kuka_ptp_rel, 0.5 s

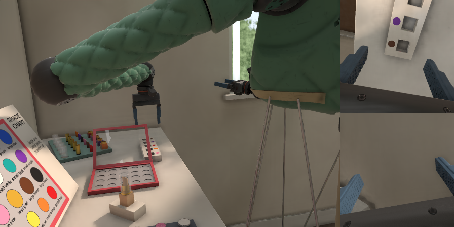R joints -25 88 -31 136 -72 -74 129, 510 -449 1004, 99 -2 17, -2 -100 1, 110. L joints 64 31 -84 111 66 -90 -145, 646 6 885, 0 0 -100, 69 73 0, 85. Torso joints 766. Base. Camera -110 883 1155, 57 -79 -20, -82 -58 -5

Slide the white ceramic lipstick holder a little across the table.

L: PTP_REL {A1 -2.94, A2 0.74, A3 -2.00, A4 -2.18, A5 -3.42, A6 3.60, A7 -1.75}
